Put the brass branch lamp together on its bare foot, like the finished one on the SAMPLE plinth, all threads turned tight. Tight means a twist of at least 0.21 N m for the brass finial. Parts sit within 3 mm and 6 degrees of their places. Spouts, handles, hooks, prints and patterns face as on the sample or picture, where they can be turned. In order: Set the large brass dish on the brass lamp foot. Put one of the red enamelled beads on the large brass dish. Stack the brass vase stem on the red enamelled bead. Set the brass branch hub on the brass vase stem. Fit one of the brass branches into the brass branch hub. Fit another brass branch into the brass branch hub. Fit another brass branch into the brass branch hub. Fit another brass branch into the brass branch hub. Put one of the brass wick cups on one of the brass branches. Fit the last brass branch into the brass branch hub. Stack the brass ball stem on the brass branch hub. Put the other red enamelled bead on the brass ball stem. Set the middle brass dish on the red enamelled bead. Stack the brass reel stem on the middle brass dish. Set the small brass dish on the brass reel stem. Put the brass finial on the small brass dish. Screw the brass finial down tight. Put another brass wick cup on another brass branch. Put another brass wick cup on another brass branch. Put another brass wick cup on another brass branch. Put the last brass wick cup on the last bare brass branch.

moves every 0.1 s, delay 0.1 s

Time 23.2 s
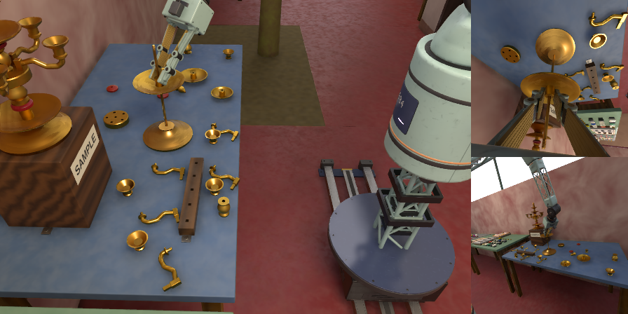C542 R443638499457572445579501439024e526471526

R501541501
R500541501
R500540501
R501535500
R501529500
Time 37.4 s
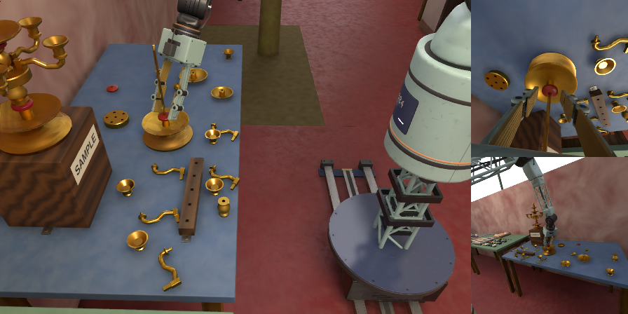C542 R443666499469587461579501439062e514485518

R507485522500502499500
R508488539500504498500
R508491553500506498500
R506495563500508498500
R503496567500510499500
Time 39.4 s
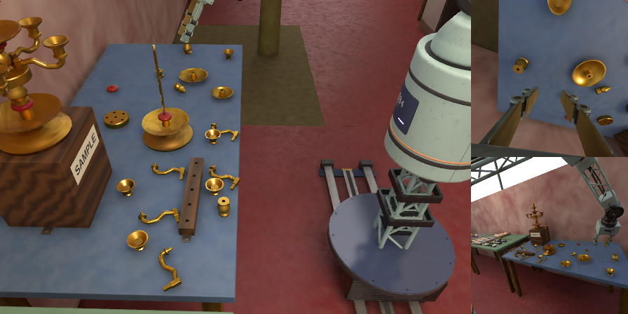C542 R446660633453587487521497402065e544502582

R495510554502510502500
R496513540502508502500
R496515525503505502500
R497511512503503502500
R498508504502502501500
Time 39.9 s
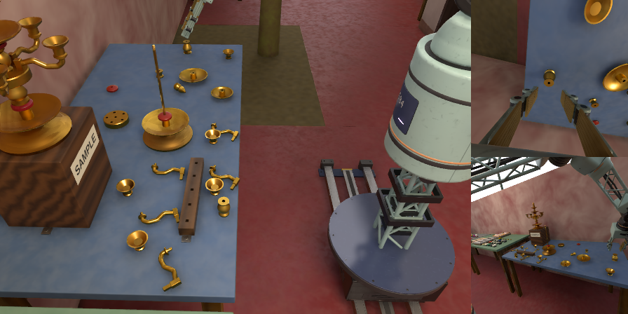C542 R445666656451587494509498400065e547517592

R498504500
R498502499
hold
R500500500
hold
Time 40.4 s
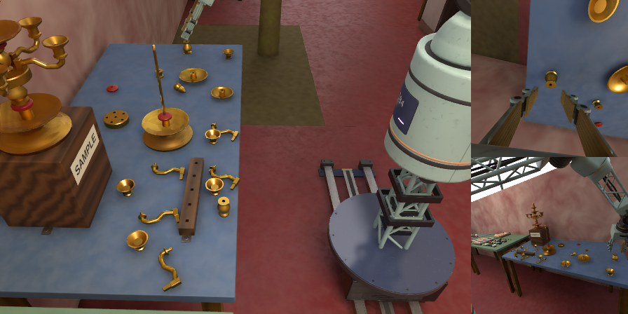C542 R444668656450587496507500400065e546518592

hold
R500507500
R500515500
R500526499
R500531499
R500529500
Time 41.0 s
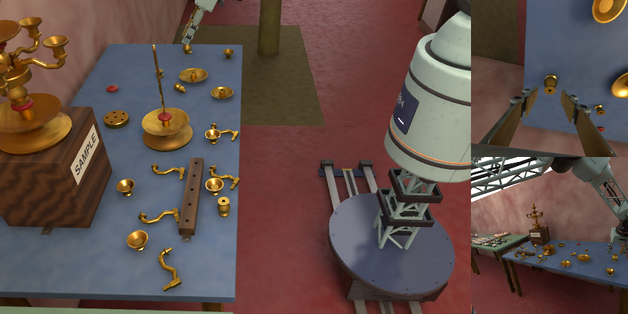C542 R444676656451587496508499400065e545523593

R500522501
R500515500
R500510500
hold
R500501500
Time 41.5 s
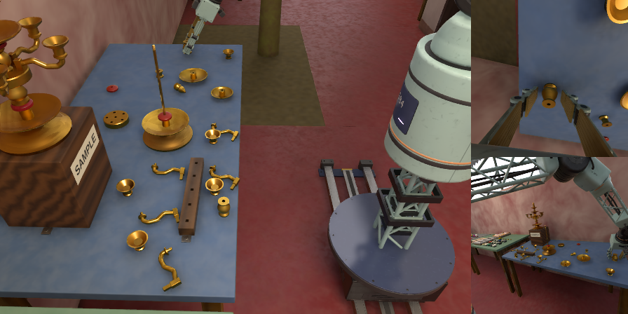C542 R444685656450587496508500400065e544532594

hold
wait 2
R500500500500500500460
R500500500500500500460
R500500500500500500460
R500500500500500500460
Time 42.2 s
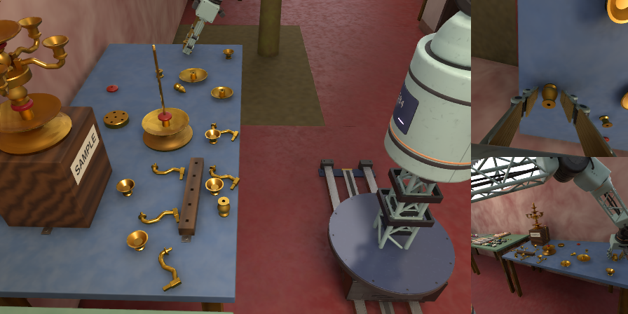C542 R444686656450587496507500400057e544532594

R500500500500500500460
R500500500500500500490
R500500500500500500490
R500500500500500500490
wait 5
R500494500
R500487499
R500478493500499500500
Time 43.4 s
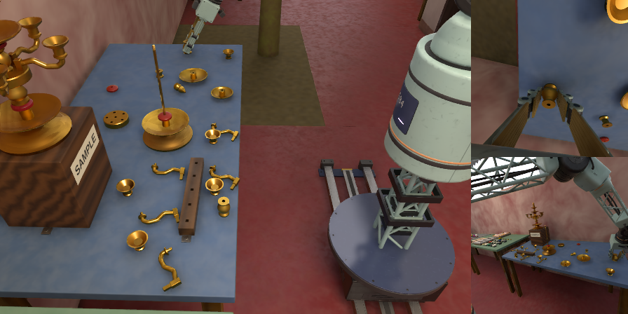C542 R444685656450587496507500400042e544532594

R501472484500497499500
R500467470500495498500
R499465458499493498500
R498464449499492498500
R499464445498491497500
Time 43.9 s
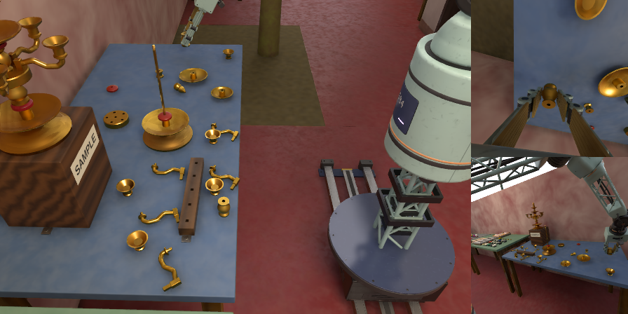C542 R444670644451587494513501401042e544514588

R499463442498490497500
R499465442498490498500
R499465442498490498500
R499465442498490498500
R498466441498489498500
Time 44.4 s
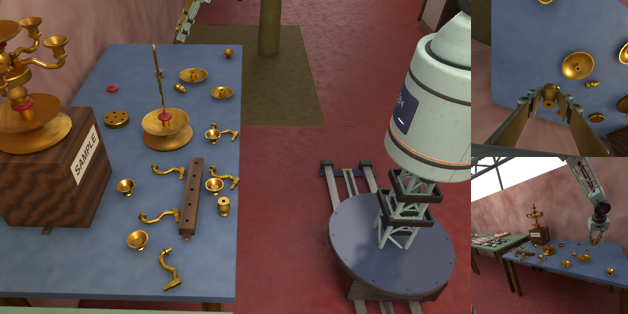C542 R444651613454588487528501404042e542489571

R499466442498489499500
R499466442498490499500
R499466442498490499500
R499467441498490499500
R499467442498490499500
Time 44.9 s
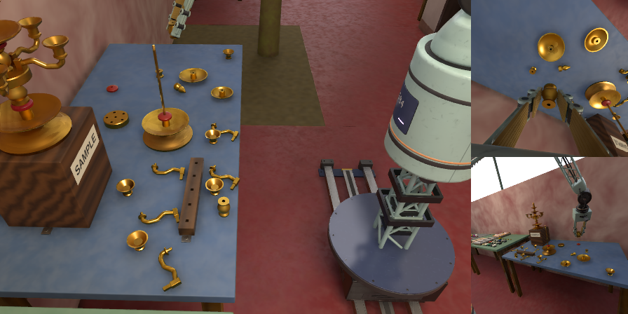C542 R443631578459589479546500411042e543466549

R499466442498490500500
R499466442498490500500
R499467441498491500500
R499468440498490500500
R499468441498490501500
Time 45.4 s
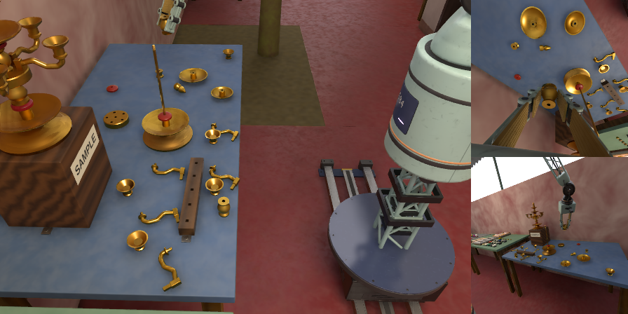C542 R443615549462588472559500419042e545454534

R499468441498490501500
R499469440498490501500
R500471441498490500500
R499475445498491500500
R499480451498492501500
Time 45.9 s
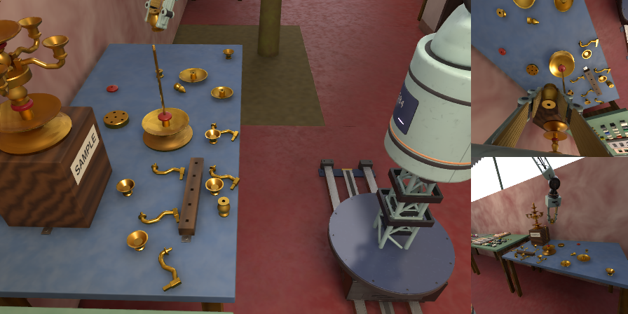C542 R443598514467588465573501432042e550440512

R499489462498493501500
R500497473498495500500
R500503485498497500500
R500505495
R500503499
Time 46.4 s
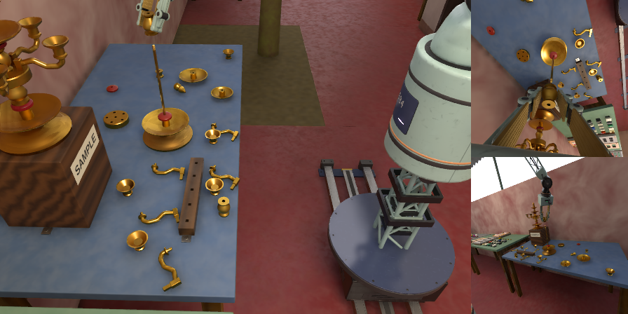C542 R442595498470587461579500438042e550439506

hold
hold
hold
hold
R500504500
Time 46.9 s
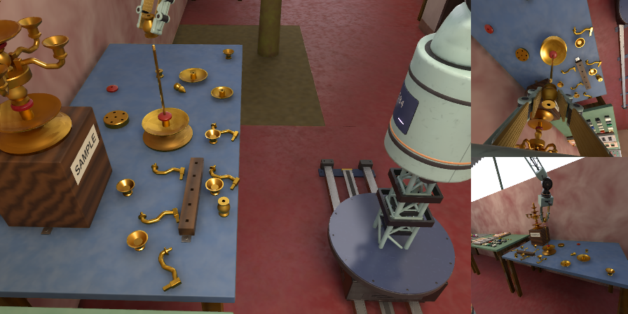C542 R442596498470587461579500439042e549440506

R500509500
R500513500
R501512501
R500509501
R500507501
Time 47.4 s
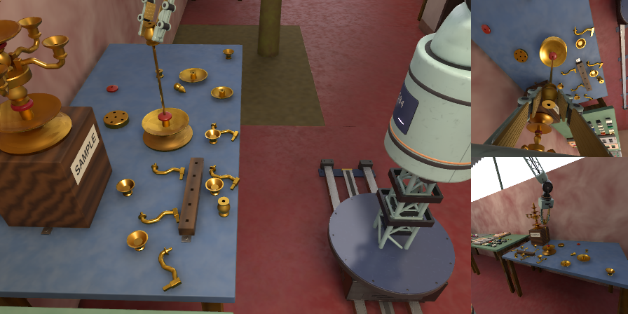C542 R442602498469587460579500439042e546443508

R500505500
R500503500
hold
hold
R501499500
hold
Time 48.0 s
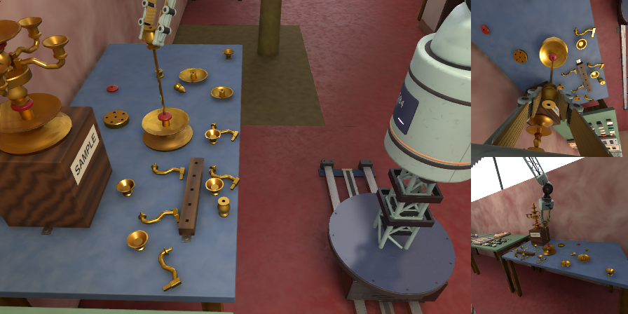C542 R442604498470587461579500439042e545444508

R500499500
hold
R500502500
R500508500
R500517500
R500528501
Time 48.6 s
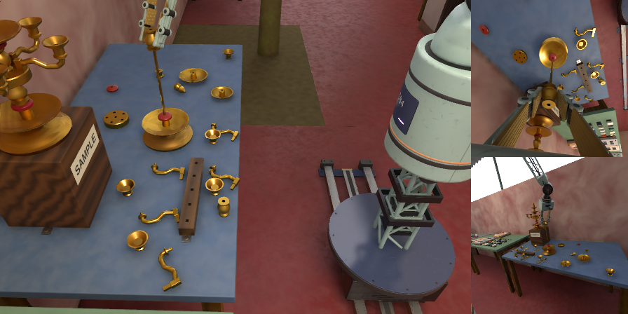C542 R442606498470587461579500439042e544445508

R500536501
R501540500
R501540500
R500540500
R500540501
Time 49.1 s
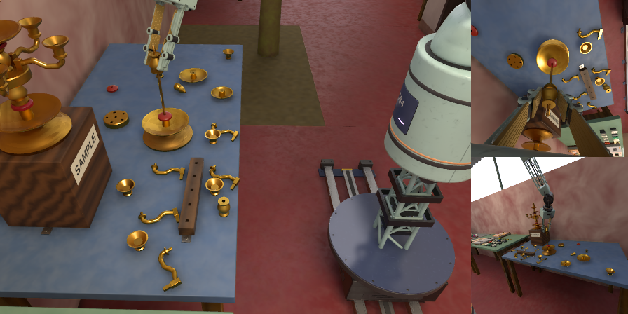C542 R442628498470587460579499439042e531459512

R501540501
R501540500
R501540500
R500537500
R501531500
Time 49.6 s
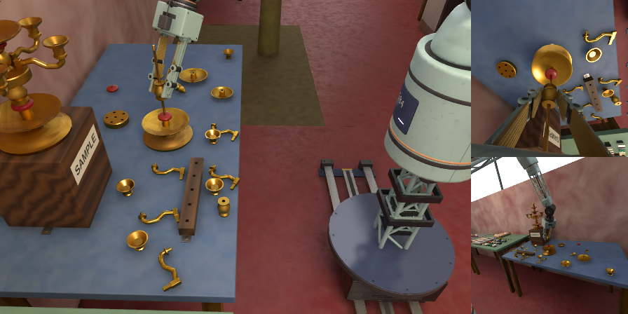C542 R442649498470587460579500439042e522472515

R501523500
R500516501
R501511501
R501506500
R500503500
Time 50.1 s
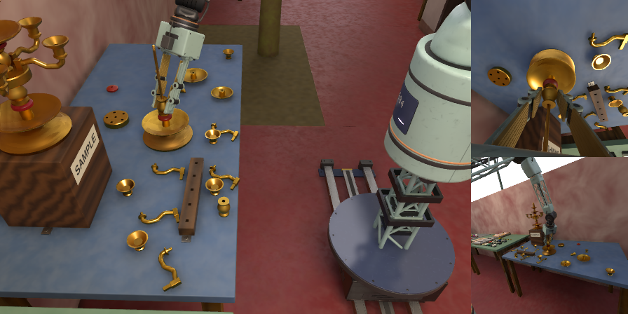C542 R442662498470587460579500439042e516482517

hold
hold
hold
R500500500500500500518
hold
hold
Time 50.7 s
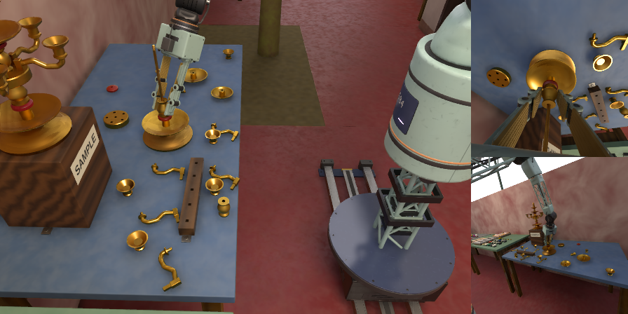C542 R442663498470587461579500439042e515482517

hold
hold
hold
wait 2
R500493500
R500486500
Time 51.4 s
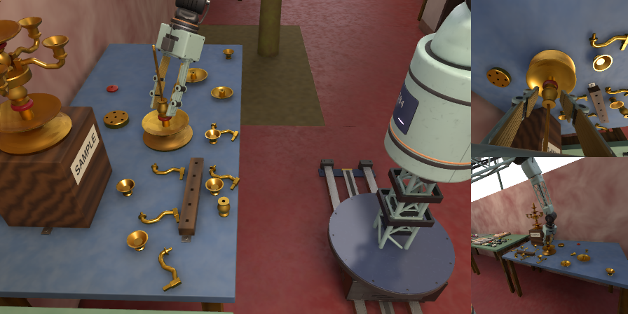C542 R442663498470587461579500439060e515482517

R501481500
R502479503
R507480512499500499500
R511482524499501499500
R504488535499503498500
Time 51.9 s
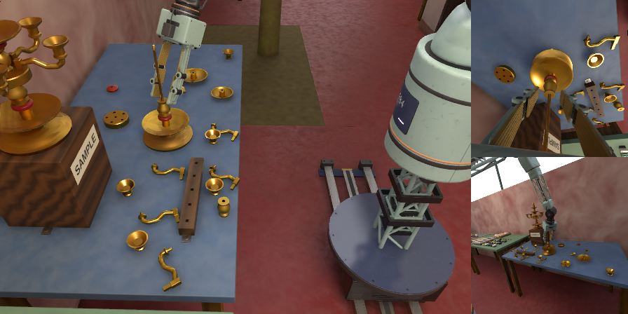C542 R444652502470587461579500438060e521474517

R492493540498505499516
R474500541499509499500
R460507538500512500540
R448515526501514501535
R441521515501516502530
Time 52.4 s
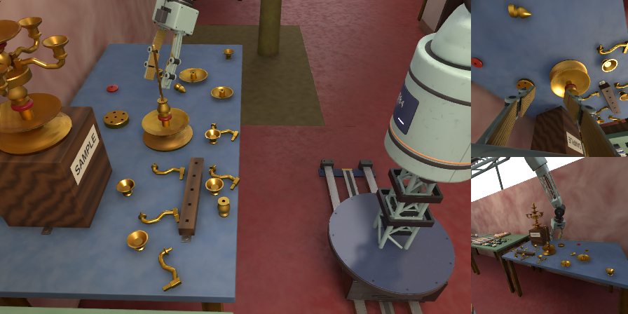C542 R433651523466587464568496427087e522478528

R439527501502517502500
R441530492503517502500
R447530487503515503500
R455528486503513504500
R467524489502509504500
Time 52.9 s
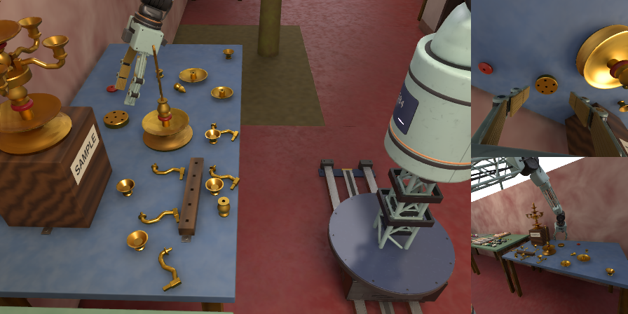C542 R403667522458588476546497411110e509498521

R478520492502506503500
R488513495501504503500
R494508497
hold
R499502499
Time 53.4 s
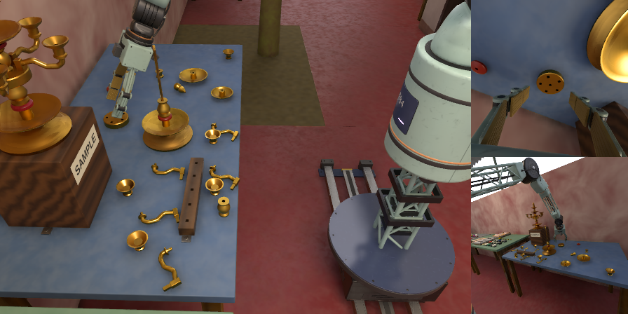C542 R395675519454587480539500408110e503508516

hold
hold
hold
hold
hold
R500507500
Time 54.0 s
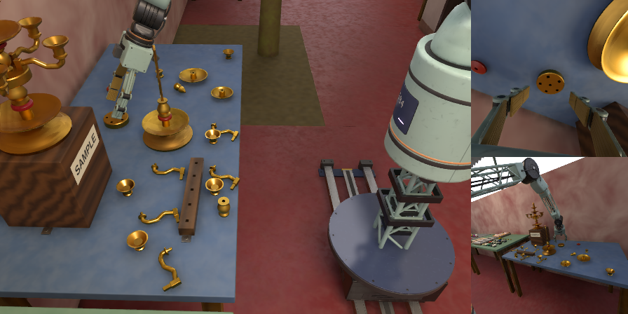C542 R395675519454586481539500408110e503508516

R500516500
R499522500
R500522500
R500517500500501500500
R499510500
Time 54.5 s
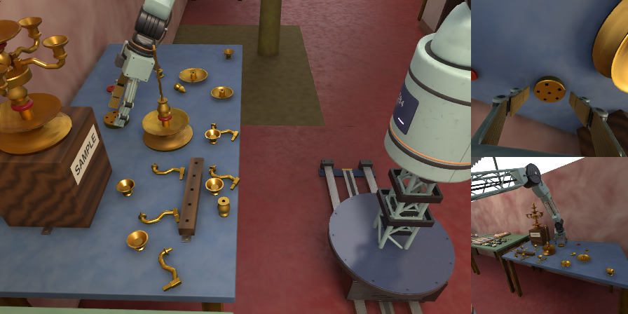C542 R395685519454587480539500408110e501515517

R500504500
hold
hold
hold
R500500500500500500460
R500500500500500500460
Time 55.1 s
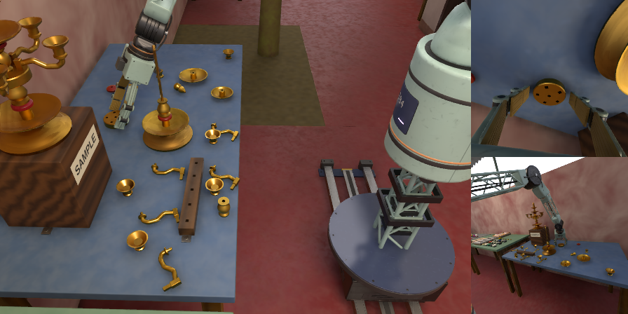C542 R395686519454587481538500408110e500517517

R500500500500500500460
R500500500500500500460
R500500500500500500460
R500500500500500500490
R500500500500500500490
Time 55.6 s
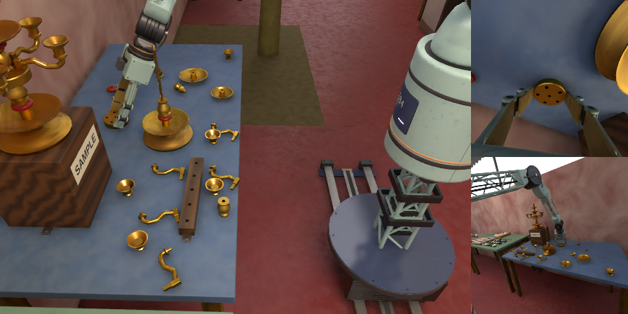C542 R395686519454587481538500407087e500517517

R500500500500500500490
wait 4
R500494500
R500486499
R500471496500499500500
R502459491500498500500
R504445485500497499500
R506437479500496499500
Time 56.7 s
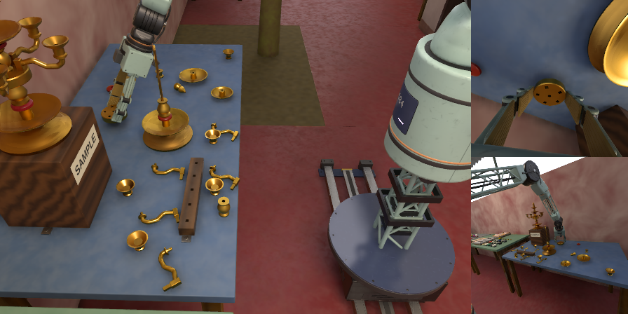C542 R395677517454587480539500408087e502509515

R508434476500495499500
R510436476500494500500
R514436478499493500500
R518435480499492500500
R523437482499490500500
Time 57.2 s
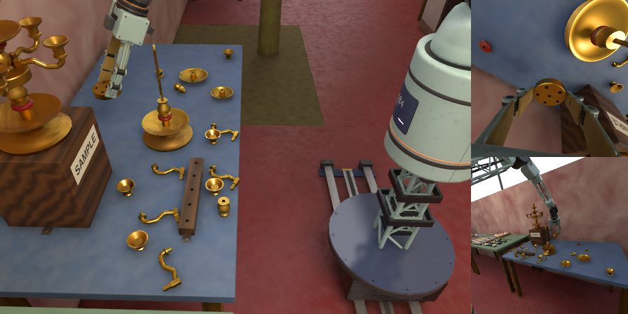C542 R400644505457587477548501412087e513482506

R528438485499489500500
R532440490499488501500
R536442493499486501500
R541446496498485500500
R546452499498485499500
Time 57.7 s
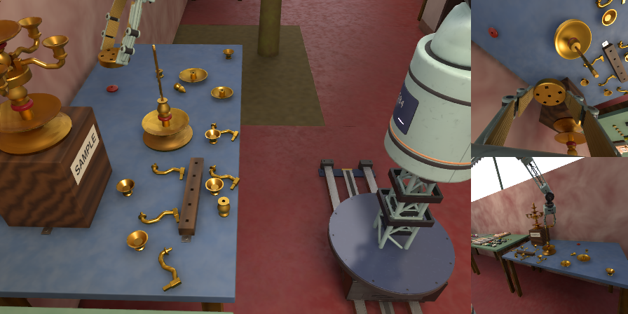C542 R416612497461587469565502424087e531456504

R548464503499486500500
R546477505499487499500
R536492505499490498500
R524501505499493498500
R513505503
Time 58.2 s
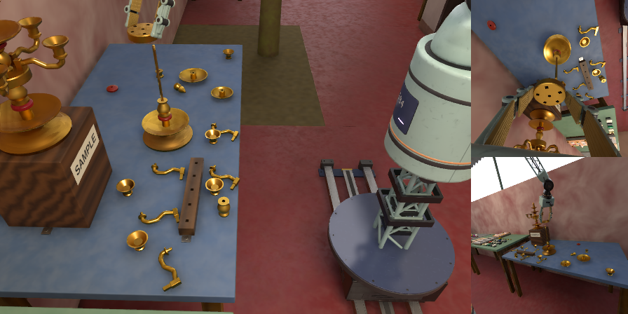C542 R439597499470587460581501441087e546442507

R506504502
R502501501
R501499500
hold
hold
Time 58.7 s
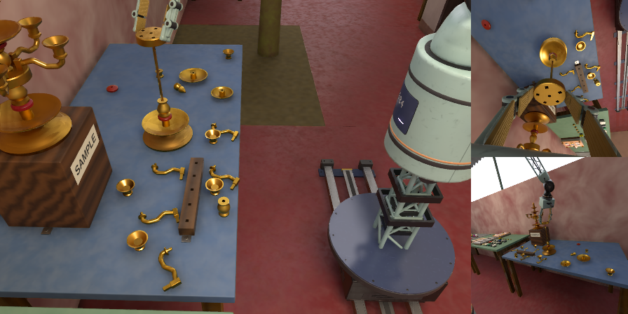C542 R443600499473587459583500444087e546443509

hold
R500501501
R500505501
R501506501
R501504501
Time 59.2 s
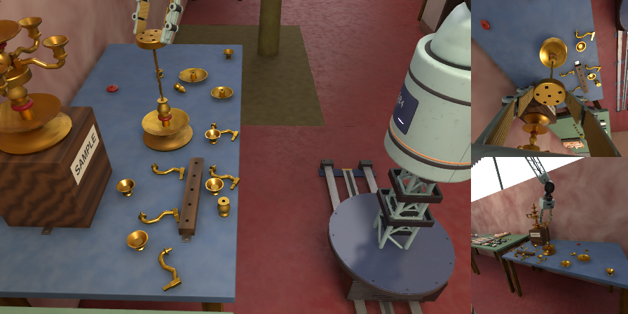C542 R443603499473587459583499444087e545444509

R501502501
R501502500
hold
hold
hold
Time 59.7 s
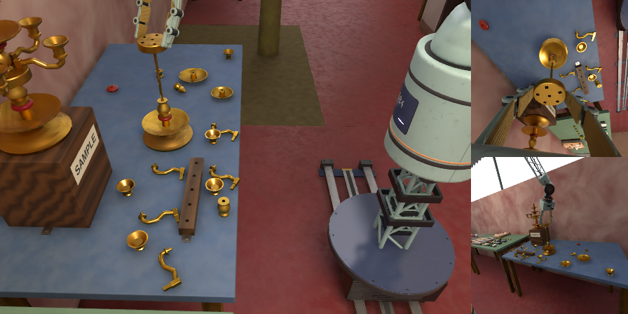C542 R443605499472587459583500444087e543445509

hold
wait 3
R500503500
R501512500
R501525500
R501535501
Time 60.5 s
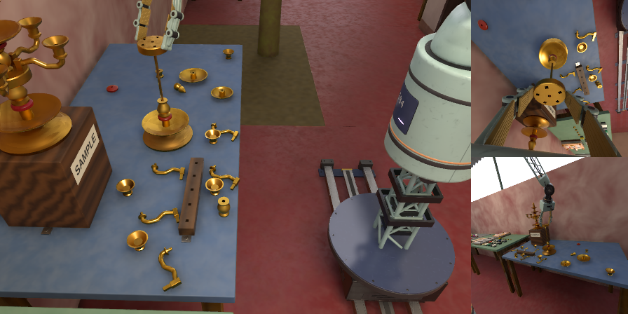C542 R443608499472587459583500444087e542447510

R500542501
R501541501
R501541501
R501541500
R501538501
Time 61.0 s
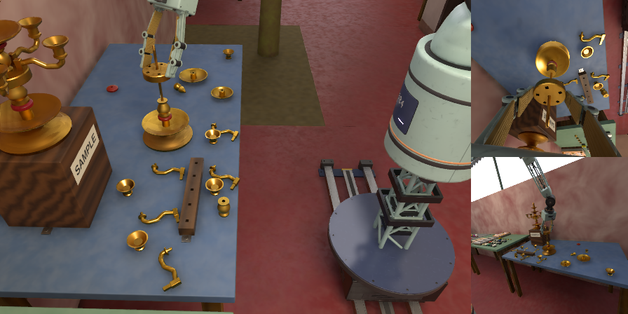C542 R443631499472587458583499444087e530460514

R501533501
R501523501
R501514501
R501507500
R500504500
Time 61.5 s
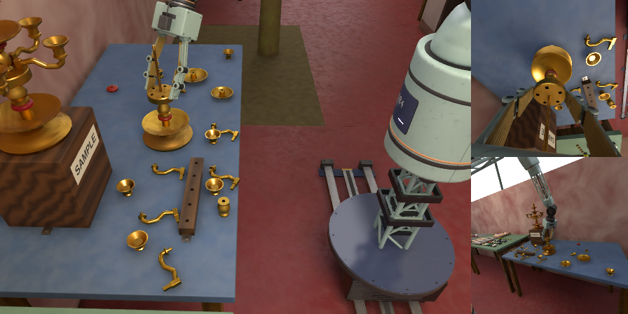C542 R443648499473587458583499444087e522472516

hold
R501498501
hold
hold
R500499500500499500517
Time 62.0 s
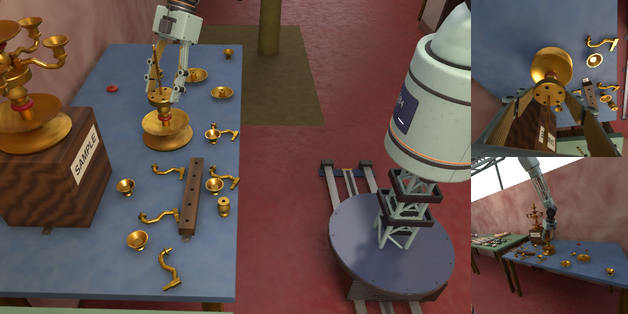C542 R443650499472587459583500444087e521473516

hold
hold
hold
hold
hold
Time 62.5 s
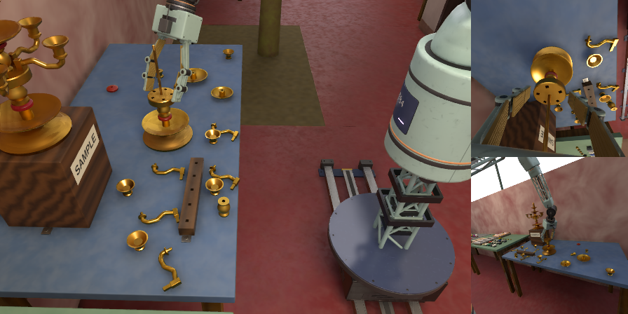C542 R443650499473587459583500445104e521473516

hold
R500494500
R500487499
R500482498
R498481496502498498500
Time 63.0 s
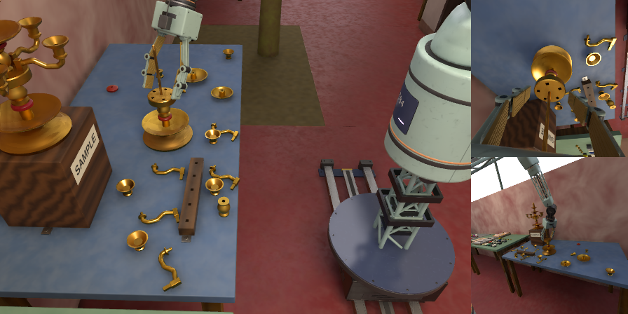C542 R443646499472587459583500445104e522471516

R494484488505493495500
R490489480508488493479
R489495472512486493500
R491498466515485493500
R491500462517485494460
